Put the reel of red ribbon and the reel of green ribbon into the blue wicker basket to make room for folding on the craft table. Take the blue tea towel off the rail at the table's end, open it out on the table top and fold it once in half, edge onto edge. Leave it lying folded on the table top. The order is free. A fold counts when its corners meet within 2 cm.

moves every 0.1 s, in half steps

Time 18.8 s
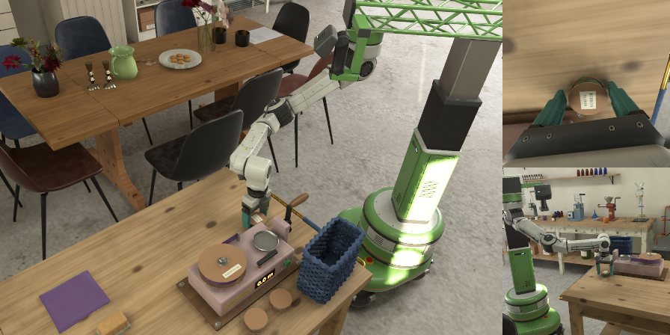C538 R520770518500600500569500572078e541708598

hold
R502498500500500500496
hold
R500500500500500500496
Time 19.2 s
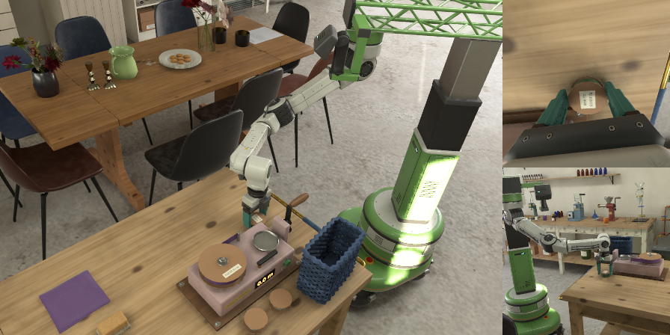C538 R520770518500600500569500572070e541708598

hold
R500500500500500500496
hold
R500500502500500500496
hold
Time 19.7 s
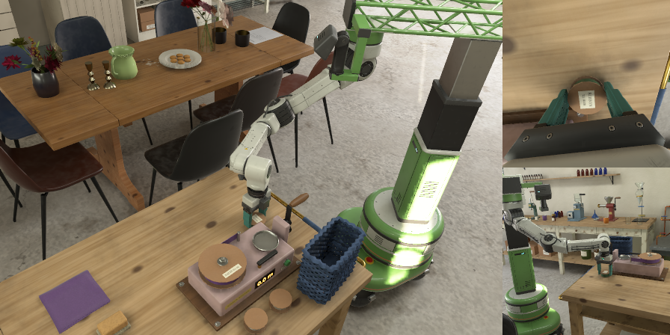C538 R520770518500600500569500572066e541708598

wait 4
R502500500
hold
hold
hold
Re508512498
Re514524497
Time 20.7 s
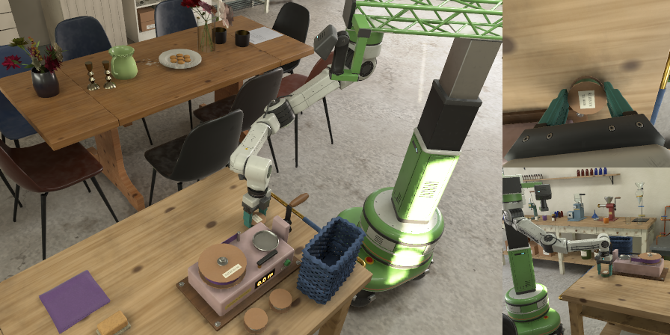C538 R520770518500600500569500572066e541709598

Re517528496
Re519528495
Re521528493
Re521528493
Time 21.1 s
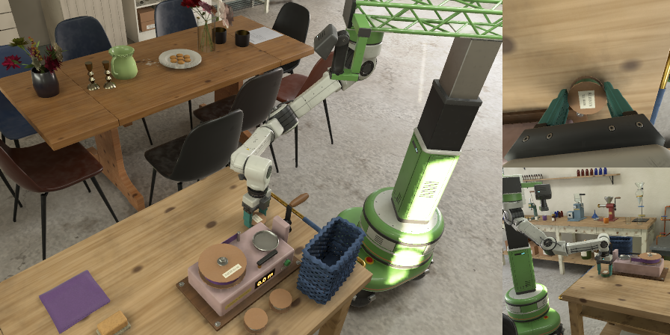C538 R520770518500600499569500572065e545715597

Re522528490
Re522526490
R500492500
R500474500
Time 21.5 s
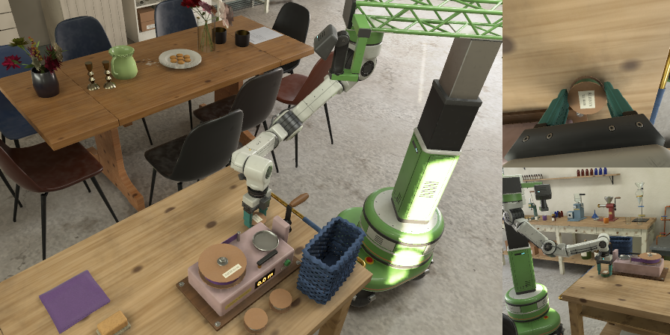C538 R520769518500600500569500572065e549719596

R500446500
R500418500
R501400498
R505392495
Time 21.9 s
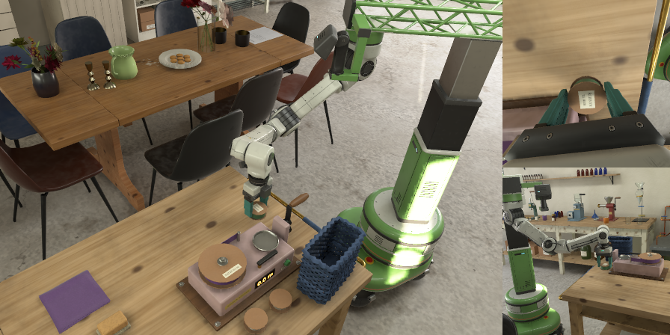C538 R520754518500600499569501572065e546713595

R512392491497500505500e488462486
R518394481484498510500e493480496
R522396472475496515500e494490501
R527398466471496518500
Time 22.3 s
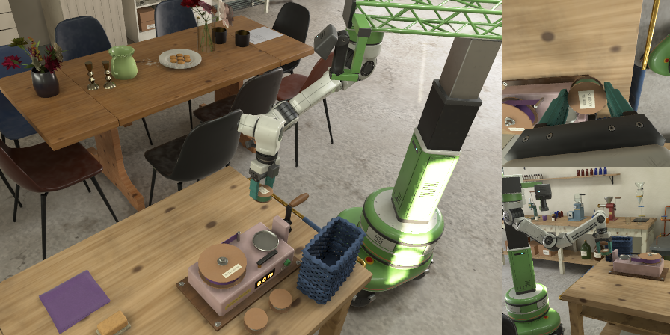C538 R523731514493599489568513572065e543708594

R536406456471496518500
R546422445477498514500
R558444436484498510500
R568466427494498508500
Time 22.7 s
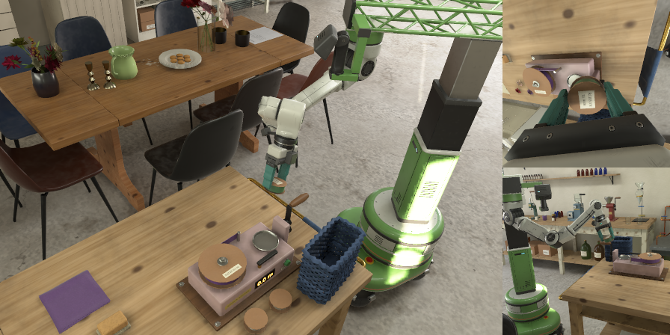C538 R533714503483595472564532570065e545704589

R573486422501498504500
R572496420502500501500
R572504420502500501500
R573510422502500501500
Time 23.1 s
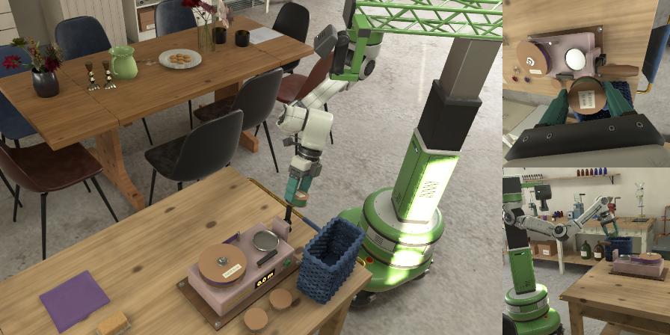C538 R548713486481595474563532571065e554696574

R572514420502500501500e564470436
R569520421502500501500e571472439
R567524421502500501500
R561526425
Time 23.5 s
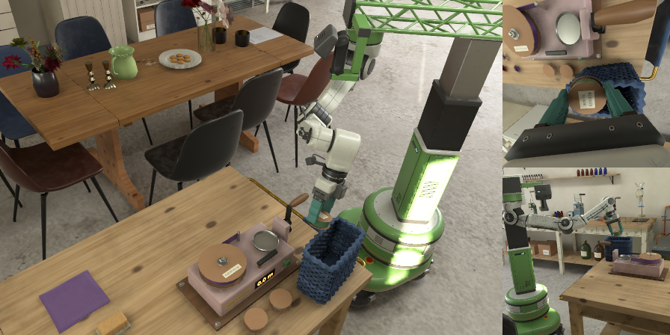C538 R564717468480595476563531571065e569689561

R554522435500498502500
R540516453500498502500
R524508471
R509504487
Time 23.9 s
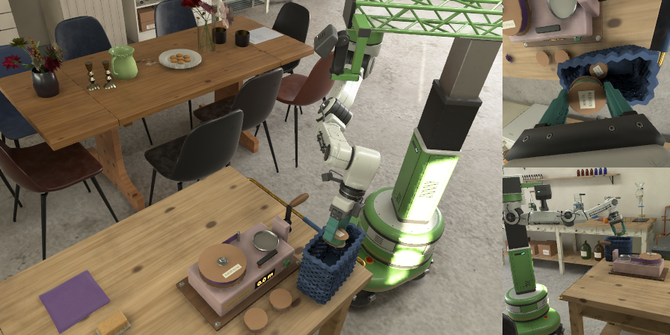C538 R573721458480595477562531572065e581680553

hold
hold
R496514501502500500500
R494532501503500497500e502500500
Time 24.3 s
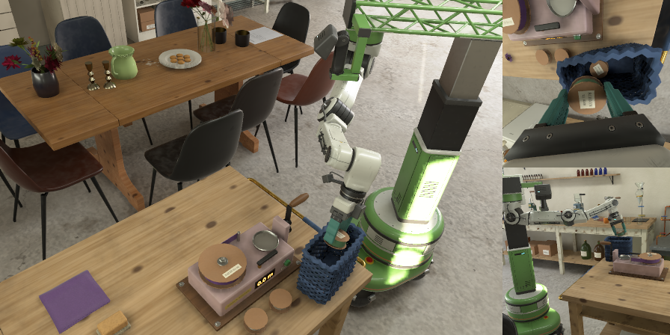C538 R573722457480595477562530572065e582680553

R496552501e497508503
R496566501e495514503
R498576500e500524502
R498576500e504522501
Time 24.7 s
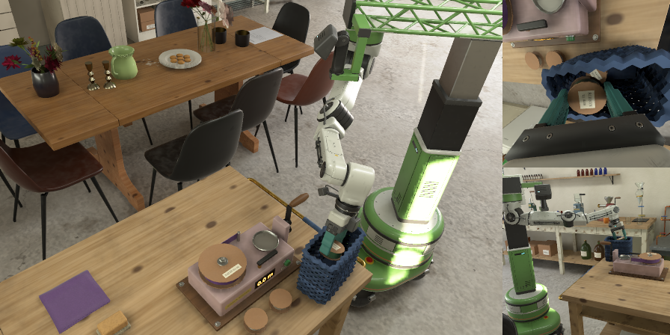C538 R572733457480596478563529572065e582683553

R498576500
R498570499
R500562500
R500548500
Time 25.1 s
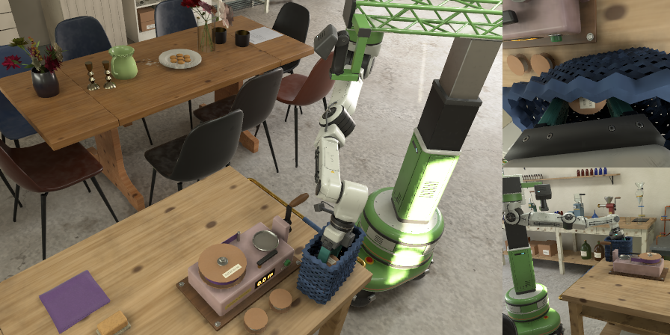C538 R571751457481596478563529572065e585687553

R498538499
R500530498500500500515
R502516500
R500504500
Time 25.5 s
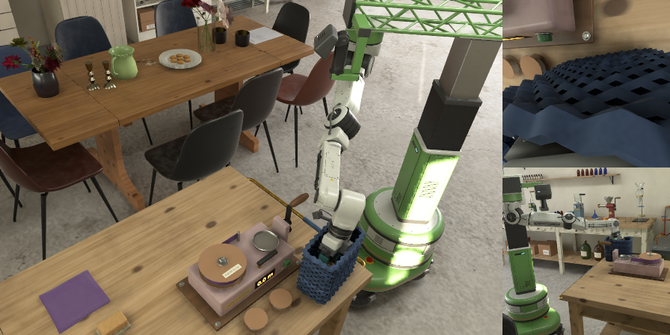C538 R571757457481596478562529573065e589687552

hold
hold
hold
hold
hold
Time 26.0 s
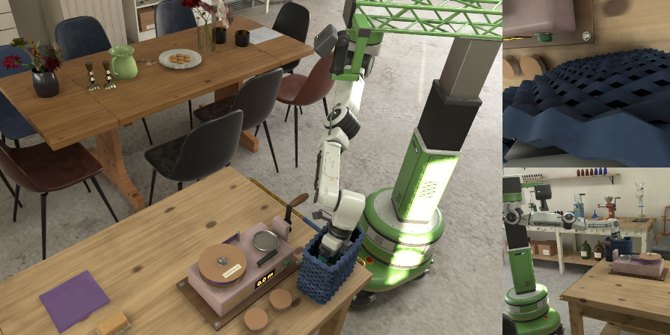C538 R571758457481596478562529573080e589687552

R500480500
R500456500
R500430502
R503410503
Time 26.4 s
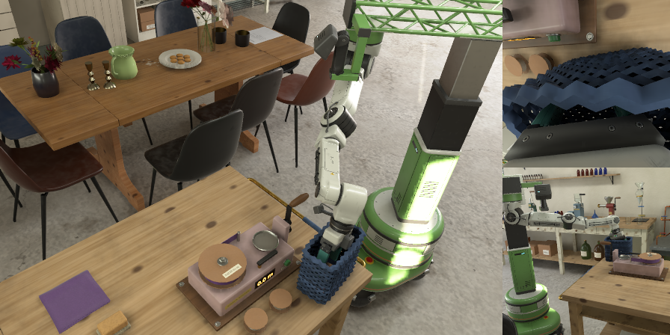C538 R571749457481596478562529572080e585686553

R503398503
R503396505500502500497
R508400516e475482508
R514410531503502497500e472498513
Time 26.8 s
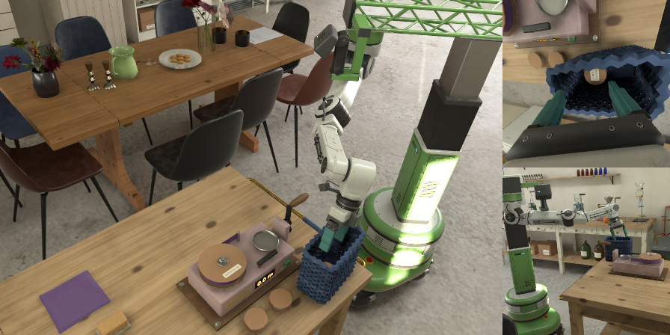C538 R572727459481596478563529572080e579680554

R525448560508504492500e453514526
R538484585512504489496e437526537
R543510603514504488500e436540541
R545514604515504486496e442532541
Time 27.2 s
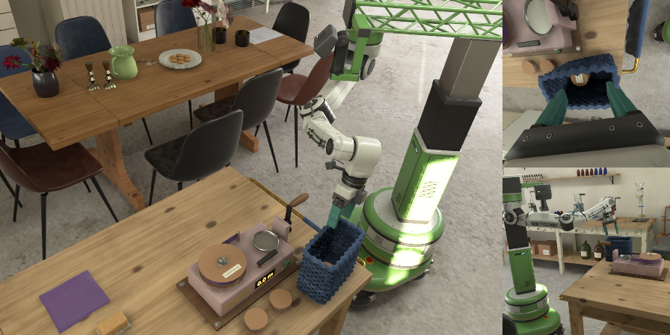C538 R579721475486598484567521572073e567686562

R545514604515506486500e445520543
R543518605515506486496e445512545
R537528604517506485500e444506549
R526538603517506485496e445502551
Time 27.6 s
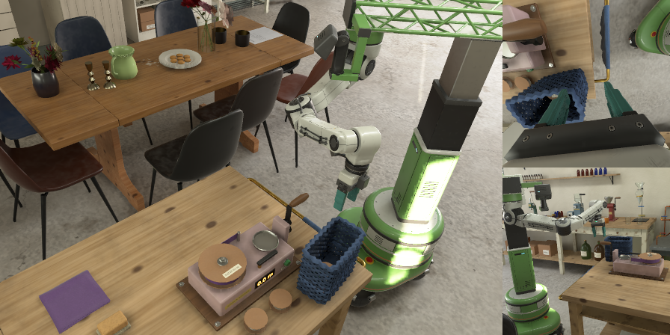C538 R588725497495600495571507570065e555689571

R510552595512504489500e441502560
R495566586505502495496e448524565
R482576575501502498500e459546566
R473582565501502498496
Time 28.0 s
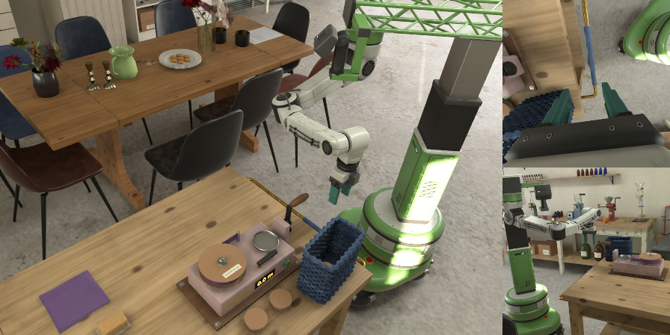C538 R587738516499600499572502569057e544694585

R466582560501502498500
R465582558502502500496
R465584558
R465584556500502500495
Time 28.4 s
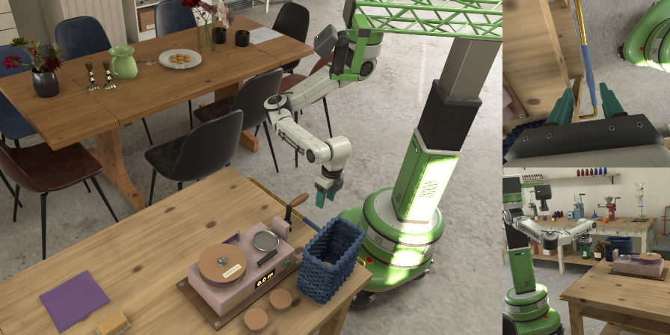C538 R581754527500600500573500568049e539705600

R466578554
R469570549500502500500
R476554537
R486536526
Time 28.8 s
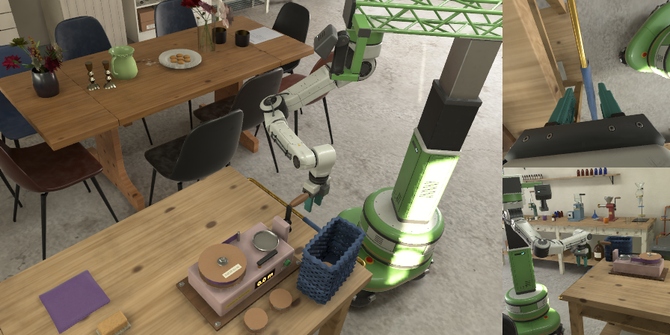C538 R573771538500600499574501567044e537713613

R493518514
hold
hold
hold
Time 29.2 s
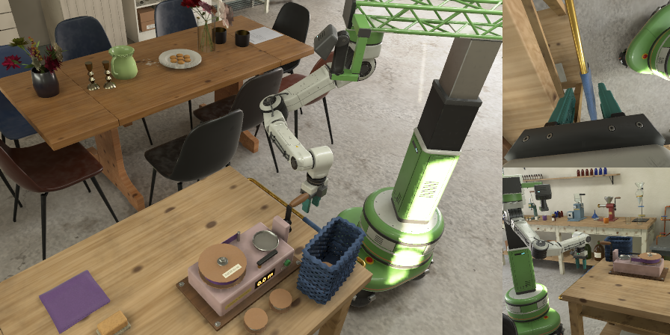C538 R572773540500600500574501567044e537714615

R498514499
R498530499
R498542500502500500500
R496548501
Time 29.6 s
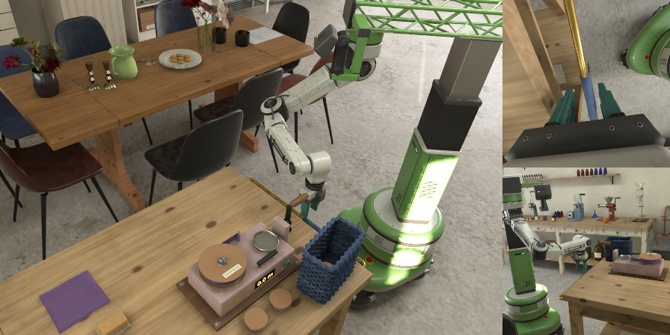C538 R572780540500600500574500567044e538716615

R498552500
R500550500
R500542498
R500532500
